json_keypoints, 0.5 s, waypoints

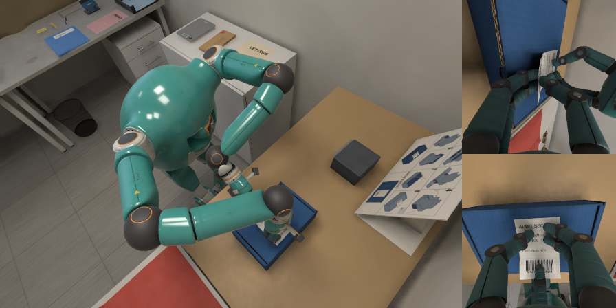R 569 -177 896, 3 0 -100, -25 -97 -1, 14, tips 0 -16 146, 12 15 146, -12 14 147. L 498 -157 903, 74 -19 -64, 62 -16 77, 0, tips 0 7 145, 12 -6 145, -12 -5 146. Base. Camera 654 -380 1678, -40 39 -83, 83 54 -14
{"right": {"points": [565.4, -176.8, 1016.3, 573.6, -160.6, 896.5, 565.2, -193.2, 896.3], "thumb": [0.0, -16.2, 145.9], "index": [11.5, 14.8, 146.5], "middle": [-11.5, 14.2, 146.7]}, "left": {"points": [408.5, -134.6, 980.1, 504.1, -158.4, 910.8, 491.7, -155.2, 895.5], "thumb": [0.0, 7.4, 144.7], "index": [11.5, -5.5, 145.0], "middle": [-11.5, -4.7, 145.9]}, "base": [0.0, 0.0, 0.000]}

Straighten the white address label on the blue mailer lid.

{"right": {"points": [565.2, -177.0, 1004.3, 573.6, -160.5, 884.6, 565.2, -193.2, 884.2], "thumb": [0.0, -15.9, 145.4], "index": [11.5, 14.9, 146.8], "middle": [-11.5, 14.9, 147.0]}, "left": {"points": [408.2, -134.1, 978.8, 504.3, -158.2, 910.3, 491.9, -155.1, 894.8], "thumb": [0.0, -6.4, 137.6], "index": [11.5, 3.0, 141.0], "middle": [-11.5, 5.5, 141.1]}}
